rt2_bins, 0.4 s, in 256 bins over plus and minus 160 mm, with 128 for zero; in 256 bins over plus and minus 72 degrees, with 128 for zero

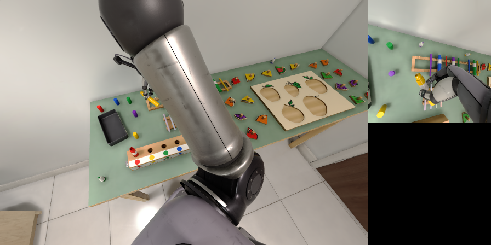R 475 -256 135, -16 52 -84, 21 -81 -54, 6, tips 12 25 104, 13 51 105, 6 37 55, -9 35 49. Base. Head -48 58. Camera 96 -52 579, 35 -39 -85, -75 -66 0

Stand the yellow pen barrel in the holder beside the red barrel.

0 99 157 134 155 103 164 255 128 128 128 128 128 128 128 128 128 128 128 128 128 128 128 128 128
